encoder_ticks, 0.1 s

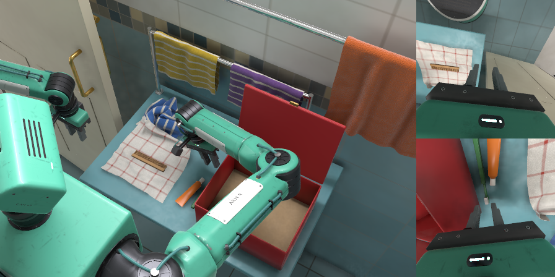R joints 79 12 -106 83 -104 90 -104, 578 -55 67, 0 -34 -94, 2 94 -34, 26. L joints 102 70 -122 133 79 -73 63, 398 321 164, -1 1 -100, -1 100 1, 33. Torso joints 690. Base. Camera -87 -480 1328, 48 31 -82, 53 -85 -1
2949,2187,843,2990,862,3067,860,26,3212,2849,658,3558,2947,1219,2766,33,690,0,0,2048

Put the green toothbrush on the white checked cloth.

2932,2189,832,2971,848,3047,849,26,3212,2850,658,3558,2947,1220,2766,33,690,0,0,2048
